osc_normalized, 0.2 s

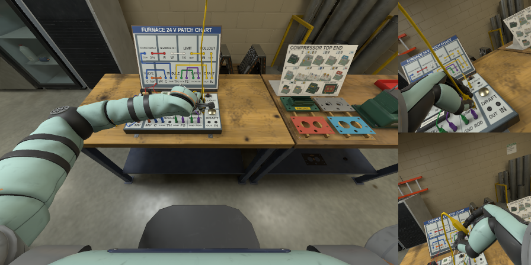R 495 -60 592, 45 76 -47, 86 -50 1, 3, tips 16 27 90, 15 47 92, 5 37 53. L 529 -14 193, 18 -36 -92, -98 -6 -17, 4, tips 13 -31 104, 20 -45 105, 5 -49 105. Base. Head 0 49. Camera 103 4 587, 60 0 -80, 0 -100 0

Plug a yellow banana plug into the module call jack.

[0.034, -0.017, -0.013, 0.000, 0.005, 0.000, 1.00, 0.000, 0.000, 0.000, 0.000, 0.000, 0.000, 0.000, 0.000, 0.000, 0.025, -0.012, -0.013, 0.000, 0.005, 0.000, 1.00, 0.000, 0.000, 0.000, 0.000, 0.000, 0.000, 0.000, 0.000, 0.000, 0.002, -0.001, 0.000, 0.000, 0.000]
